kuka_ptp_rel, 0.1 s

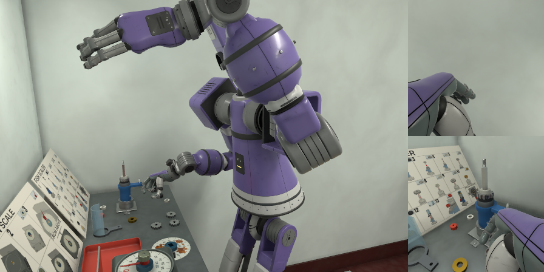R joints -27 12 6 139 -22 -64 98, 292 -309 106, 59 15 -80, 26 -97 1, 32, tips 16 14 108, 16 79 109, 6 44 74, -10 40 66. L joints 98 56 -30 91 -95 78 -101, 508 246 675, 32 -86 -40, -93 -36 3, 96, tips 15 12 123, 21 -106 124, 4 -106 125, -13 -107 122. Torso joints 528. Base. Camera 638 832 648, -46 -85 -24, -88 48 -1

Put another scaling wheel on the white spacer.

R: PTP_REL {A1 0.03, A2 0.92, A3 -1.95, A4 -1.36, A5 0.29, A6 1.11, A7 -1.68}
R: GRIP(32.6)
